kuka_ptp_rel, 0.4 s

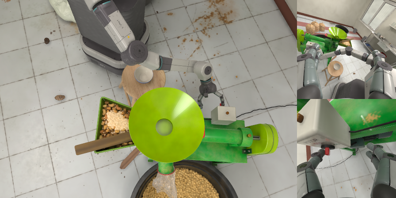R joints 79 28 -93 60 22 -57 -132, 859 -334 589, 59 -40 -70, -80 -38 -46, 104, tips 0 -63 145, 12 58 147, -12 59 147. L joints 92 34 -25 108 -72 75 -76, 486 31 1236, 13 -94 -30, -89 -24 38, 126, tips 0 75 145, 12 -74 147, -12 -74 147. Torso joints 106. Camera 646 -827 1817, -10 28 -96, 89 45 4

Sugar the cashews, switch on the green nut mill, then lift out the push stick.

R: PTP_REL {A1 -0.78, A2 1.07, A3 -0.10, A4 1.29, A5 -0.91, A6 0.06, A7 0.93}
R: GRIP(96.2)
R: SET_thumb({thumb_x 0.0, thumb_y 3.4, thumb_z 0.8})
L: PTP_REL {A1 -0.02, A2 0.01, A3 0.00, A4 -0.05, A5 0.00, A6 0.01, A7 -0.05}
